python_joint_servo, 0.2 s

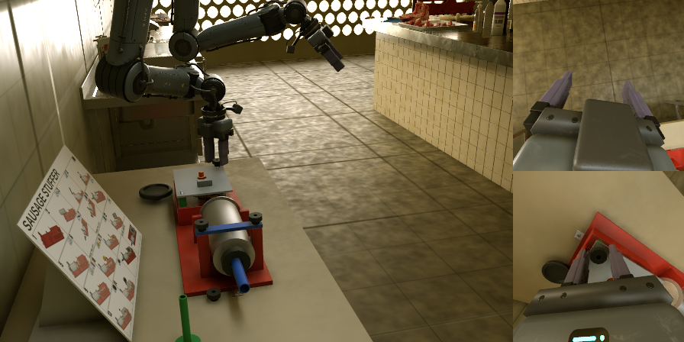R joints -18 9 -70 96 59 -74 133, 101 8 122, 0 0 -100, 85 -53 0, 39. L joints -15 7 0 125 -2 -70 3, 466 275 347, 64 6 -77, -3 -99 -10, 94. Torso joints 726. Base. Camera 320 -1405 643, -7 93 -37, 100 6 -4
right.servo_j([-0.312, 0.159, -1.217, 1.682, 1.033, -1.291, 2.321])
right.gripper.move(0.039)
left.servo_j([-0.262, 0.116, 0.005, 2.177, -0.043, -1.221, 0.044])
left.gripper.move(0.094)
torso.move(0.726)
base.move(0.000, 0.000, 0.000)

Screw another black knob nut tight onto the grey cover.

right.servo_j([-0.242, 0.223, -1.290, 1.707, 0.881, -1.346, 2.166])
left.servo_j([-0.262, 0.115, 0.007, 2.178, -0.044, -1.222, 0.044])
